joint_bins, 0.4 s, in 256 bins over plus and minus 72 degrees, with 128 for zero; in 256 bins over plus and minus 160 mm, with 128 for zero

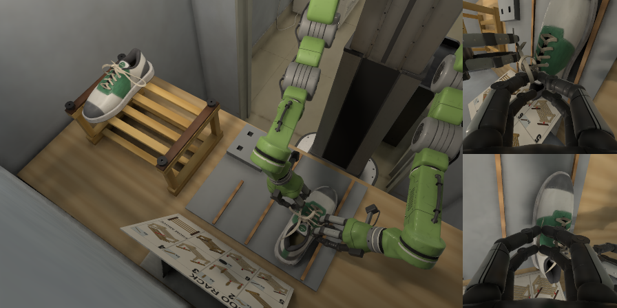R joints -12 1 56 53 77 -144 -20, 508 -25 119, -10 31 -95, -10 94 32, 0, tips 18 -4 144, 18 10 144, -18 5 143, -18 -10 143. L joints 8 -2 57 47 90 -125 -40, 553 81 134, 6 -71 -70, -6 70 -72, 0, tips 18 2 143, 18 -9 144, -18 -12 146, -18 11 146. Torso joints 751. Base. Camera 880 50 1024, -39 -30 -87, -55 84 -4

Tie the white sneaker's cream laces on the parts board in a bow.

126 126 127 134 118 127 125 0 128 128 128 128 128 128 128 128 128 128 128 128 128 128 127 128 127 129 127 0 128 128 128 128 128 128 128 128 128 128 128 128 128 128 128 128
